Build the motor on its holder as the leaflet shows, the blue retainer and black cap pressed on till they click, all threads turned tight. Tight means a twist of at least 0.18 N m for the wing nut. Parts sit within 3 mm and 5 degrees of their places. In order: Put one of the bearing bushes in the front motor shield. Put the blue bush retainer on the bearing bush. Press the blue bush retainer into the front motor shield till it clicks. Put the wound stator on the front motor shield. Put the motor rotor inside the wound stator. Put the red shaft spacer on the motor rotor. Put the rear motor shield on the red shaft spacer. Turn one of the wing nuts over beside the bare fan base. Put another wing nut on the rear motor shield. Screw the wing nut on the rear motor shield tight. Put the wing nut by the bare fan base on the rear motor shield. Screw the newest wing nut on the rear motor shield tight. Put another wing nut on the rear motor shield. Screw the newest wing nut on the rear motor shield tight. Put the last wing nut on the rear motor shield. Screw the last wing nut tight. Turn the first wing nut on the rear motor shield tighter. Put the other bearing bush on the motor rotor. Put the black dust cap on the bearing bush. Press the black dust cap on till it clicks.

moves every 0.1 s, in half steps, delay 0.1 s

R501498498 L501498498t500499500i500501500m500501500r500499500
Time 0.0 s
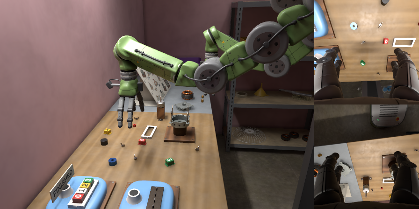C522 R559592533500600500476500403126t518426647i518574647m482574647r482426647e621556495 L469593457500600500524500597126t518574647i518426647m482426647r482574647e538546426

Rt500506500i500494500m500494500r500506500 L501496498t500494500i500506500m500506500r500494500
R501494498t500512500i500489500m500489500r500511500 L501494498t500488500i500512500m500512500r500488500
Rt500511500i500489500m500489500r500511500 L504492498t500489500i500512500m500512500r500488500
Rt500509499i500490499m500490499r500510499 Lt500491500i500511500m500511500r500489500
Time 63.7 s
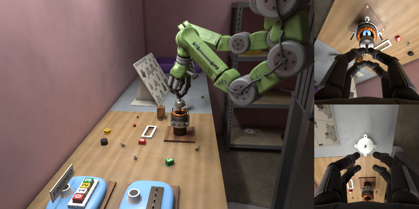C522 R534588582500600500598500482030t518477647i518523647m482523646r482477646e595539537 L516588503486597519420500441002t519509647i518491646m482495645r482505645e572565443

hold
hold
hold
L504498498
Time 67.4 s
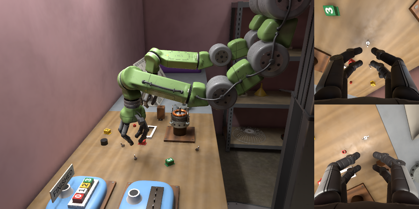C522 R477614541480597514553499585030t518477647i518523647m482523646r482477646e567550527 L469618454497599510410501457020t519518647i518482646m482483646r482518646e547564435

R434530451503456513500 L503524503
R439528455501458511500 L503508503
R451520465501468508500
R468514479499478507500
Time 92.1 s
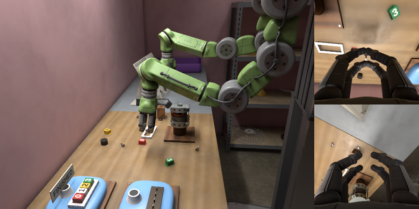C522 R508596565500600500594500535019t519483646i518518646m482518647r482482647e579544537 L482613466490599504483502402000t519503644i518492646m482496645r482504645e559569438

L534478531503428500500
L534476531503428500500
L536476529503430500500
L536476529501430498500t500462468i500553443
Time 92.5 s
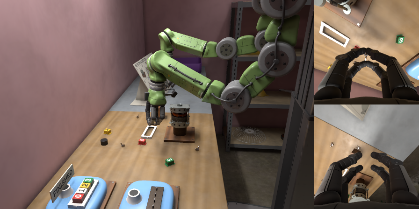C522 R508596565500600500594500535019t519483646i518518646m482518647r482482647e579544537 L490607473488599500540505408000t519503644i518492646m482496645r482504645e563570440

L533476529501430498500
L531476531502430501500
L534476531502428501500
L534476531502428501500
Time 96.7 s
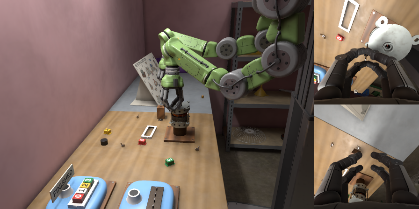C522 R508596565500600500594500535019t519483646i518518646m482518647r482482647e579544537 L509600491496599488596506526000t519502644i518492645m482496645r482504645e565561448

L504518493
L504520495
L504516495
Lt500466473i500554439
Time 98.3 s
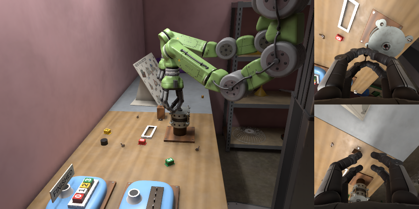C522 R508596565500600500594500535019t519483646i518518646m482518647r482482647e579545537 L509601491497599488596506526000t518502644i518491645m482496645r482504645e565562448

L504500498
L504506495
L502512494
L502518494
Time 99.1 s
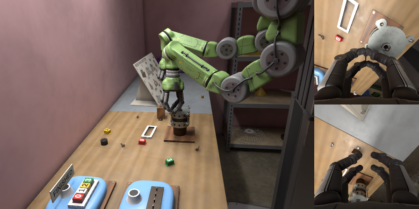C522 R508596565500600500594500535019t519483646i518518646m482518647r482482647e579544537 L509603491496599489596507526000t519502644i518492644m482496645r482504645e565564447

hold
L503498497
L504486498
L503486500
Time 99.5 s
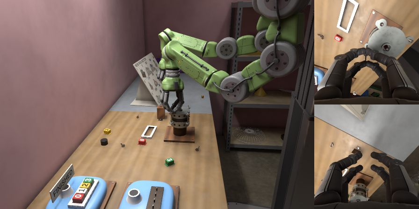C522 R508596565500600500594500535019t519483646i518518646m482518647r482482647e579545537 L509602491497599489596506527000t519503644i518492645m482496645r482504645e565564447

hold
hold
hold
hold
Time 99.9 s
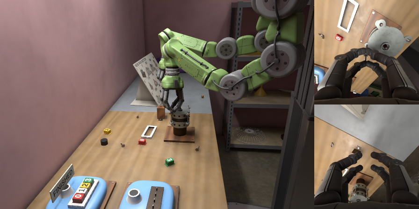C522 R508596565500600500594500535019t519483646i518518646m482518647r482482647e579544537 L509601491497599489596506527000t518503645i518492644m482496645r482504645e565562448

hold
hold
L498502499
hold
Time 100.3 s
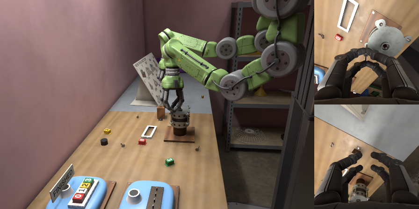C522 R508596565500600500594500535019t519483646i518518646m482518647r482482647e579544537 L509601491497599489596506527000t518503645i518492644m482496645r482504645e565562448

hold
hold
hold
L502502494
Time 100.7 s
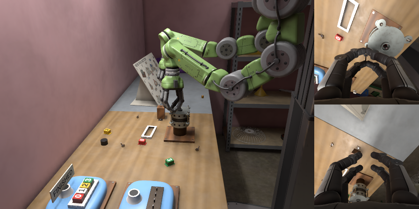C522 R508596565500600500594500535019t519483646i518518646m482518647r482482647e579544537 L509601491497599489596506527000t518503645i518492644m482496645r482504645e565562448

L505506488499500502500
L505506488
hold
hold
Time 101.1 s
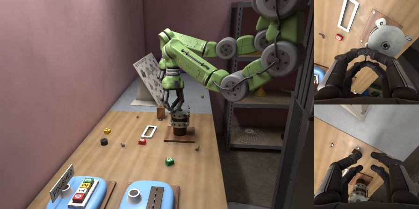C522 R508596566500600500594500535019t519483646i518518646m482518647r482482647e579544537 L509601490496599489596507526000t519503645i518492644m482496645r482504645e566563447

hold
L503514490
L503522490
L503522490498500499500i500553440
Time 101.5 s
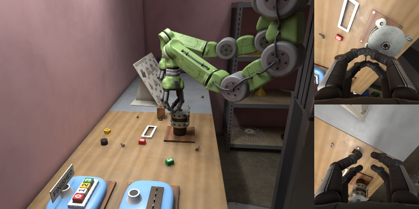C522 R508596566500600500594500535019t519483646i518518646m482518647r482482647e579544537 L509601491496599489596507526000t519503644i518492644m482496645r482504645e566563447

Lt500461465i500552448
Lt500460464i500550452
Lt500458462i500546460
hold
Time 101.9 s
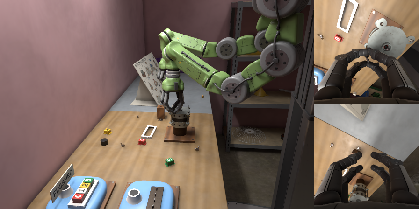C522 R508596566500600500594500535019t519483646i518518646m482518647r482482647e579545537 L509603490496599490596506526000t519506646i518497640m482496645r482504645e566565447

L503506490i500545462
L502496494
L501484498t500456460
L503484500
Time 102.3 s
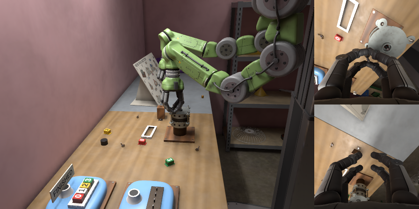C522 R508596566500600500594500535019t519483646i518518646m482518647r482482647e579545537 L509602490497599489596506526000t518507646i518498640m482496645r482504645e566564447

hold
Lt500455458i500544462
hold
hold
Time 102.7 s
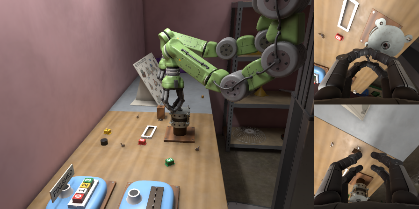C522 R508596565500600500594500535019t519483646i518518646m482518647r482482647e579544537 L509601490497599488596506526000t518508646i518499640m482496645r482504645e565562448

L501498498i500543463
L501500493
L500504487
L501506486
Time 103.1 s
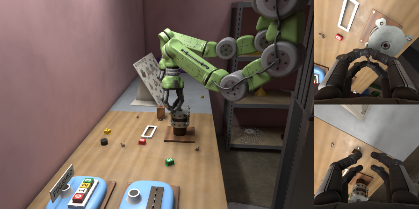C522 R508596565500600500594500535019t519483646i518518646m482518647r482482647e579544537 L509601490497599488596506526000t518508646i518499640m482496645r482504645e565562448

Lt501454457i499543464
hold
L501498498
hold
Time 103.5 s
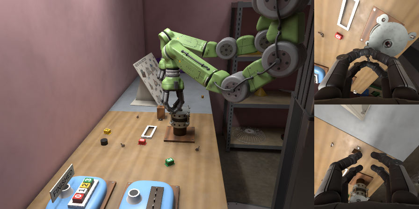C522 R508596565500600500594500535019t519483646i518518646m482518647r482482647e579544537 L509602489497599488596506526000t518508646i518499641m482496645r482504645e566563447

L498502499t500454456i499542465
L498506499
L498510499e496500502
L498512499
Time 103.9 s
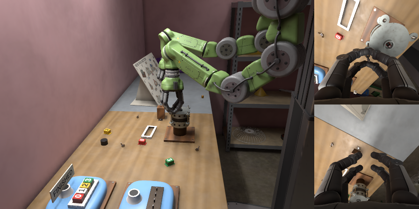C522 R508596565500600500594500535019t519483646i518518646m482518647r482482647e579544537 L509602489497599488596506526000t518508646i518499641m482496645r482504645e565564447

L501514498t501454455i499541467
L501512498498500499500i499540469
L501512498
Li499540470
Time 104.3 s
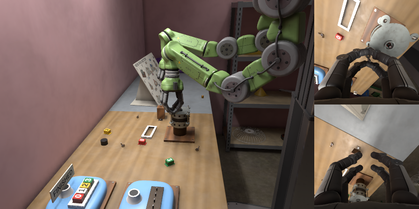C522 R508596565500600500594500535019t519483646i518518646m482518647r482482647e579544537 L508602489496599489596506526000t519508646i518500640m482496645r482504645e565563447

Li499540471
L501504498
L501492498i499539472
L501486498t499453454i499539471
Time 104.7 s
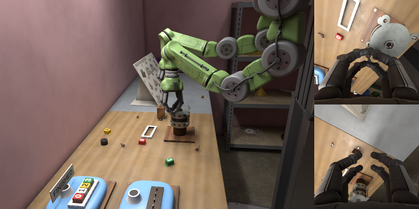C522 R508596565500600500594500535019t519483646i518518646m482518647r482482647e579544537 L508602489497599489596506526000t519509646i518500640m482496645r482504645e565563447

L501488498i499540469
hold
hold
hold
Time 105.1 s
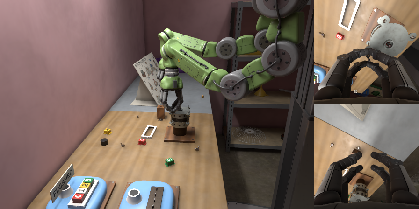C522 R508596565500600500594500535019t519483646i518518646m482518647r482482647e579544537 L508601489497599488596506526000t518509646i518499641m482496645r482504645e565562447

L501498498
hold
L501496498
Lt501453453i499540469
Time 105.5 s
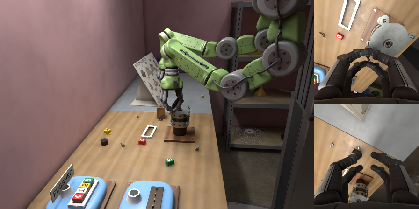C522 R508596565500600500594500535019t519483646i518518646m482518647r482482647e579544537 L508600489497599488596506526000t518509646i518499641m482496645r482504645e565562447

hold
Li499540470
hold
L501500498
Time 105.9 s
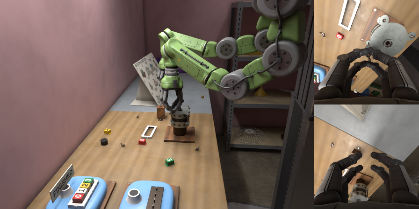C522 R508596565500600500594500535019t519483646i518518646m482518647r482482647e579544537 L509600489497599488596506526000t520509646i518499641m482496645r482504645e565561447

L500506500
L500514500
L502518501502500501500t498453453i499540470
L503518500
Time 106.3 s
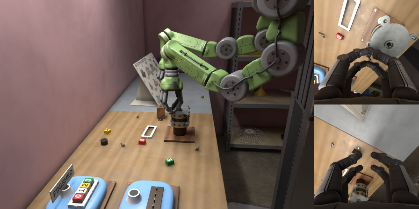C522 R508596565500600500594500535019t519483646i518518646m482518647r482482647e579544537 L508602489497599488596506526000t520509646i518499641m482496645r482504645e565562447

hold
L504512495
hold
hold
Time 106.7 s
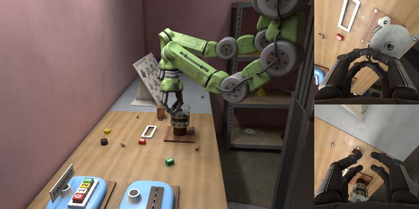C522 R508596565500600500594500535019t519483646i518518646m482518647r482482647e579544537 L508603489496599489596507526000t518509646i518499642m482496645r482504645e565564447

L503504497t501453452i499540471
L501500498
L501500498
hold
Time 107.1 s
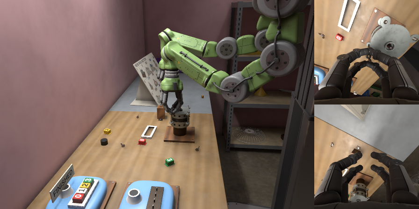C522 R508596565500600500594500535019t519483646i518518646m482518647r482482647e579544537 L508603489496599489596506526000t519509646i518499642m482496645r482504645e565564447

L503500500
hold
hold
L501508498
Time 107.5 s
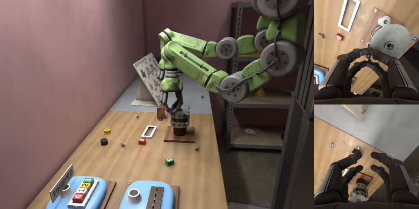C522 R508596565500600500594500535019t519483646i518518646m482518647r482482647e579544537 L508602489496599489596506526000t519509646i518498642m482496645r482504645e565563447

L501516498498500499500
L504522498
L504526498t499453454i499540471
L503528497t499456464i500546453
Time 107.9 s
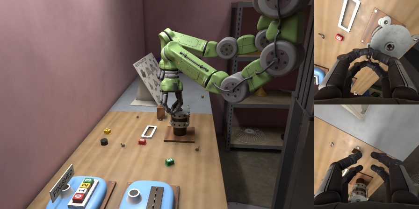C522 R508595565500600500594500535019t519483646i518518646m482518647r482482647e579544537 L508603489496599489596507526000t519508645i518498642m482496645r482504645e565564447

hold
Lt501462470i500548449
hold
Lt501505505i500495503m500500502r500500502
